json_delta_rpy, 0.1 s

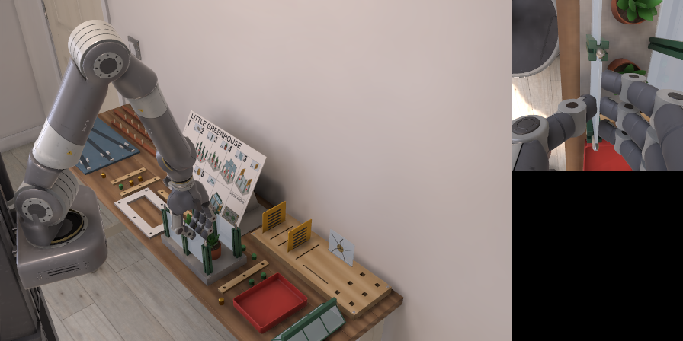R 411 73 980, 9 3 -100, 94 33 10, 0, tips 0 -11 176, 30 10 178, 0 10 178, -30 10 178. Camera 189 -1141 2026, 27 78 -57, 94 -34 -2

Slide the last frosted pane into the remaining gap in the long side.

{"arm": {"position": {"x": 0.0, "y": -0.3, "z": -7.7}}}
